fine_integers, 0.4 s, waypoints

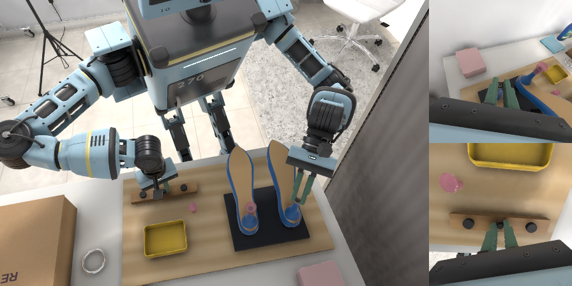R 339 -275 37, 0 -1 -100, -1 -100 1, 15. L 608 14 184, 49 -61 -62, -79 -62 -1, 12. Base. Camera 818 -291 878, -54 23 -81, 46 89 -5
33879,-27459,3718,31361,-123,-9,1470,60782,1415,18406,22766,-11176,11109,1216,0,0,0

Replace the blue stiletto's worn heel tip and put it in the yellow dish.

33868,-27455,3922,31344,-118,-17,10,60780,1411,18506,22781,-11176,11118,0,-20,-2,-2
